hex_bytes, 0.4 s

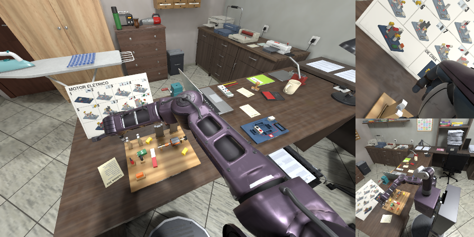R -261 498 364, 0 100 0, -38 0 92, 27, tips 13 12 104, 12 66 105, 5 36 62, -8 34 56, -18 33 50. Base. Head -13 46. Camera 616, 0 72 70, 100 0 0

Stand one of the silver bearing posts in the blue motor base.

7C585D98C7D98257EAAB3800800800800800800800800800800800800800800800800800800800800
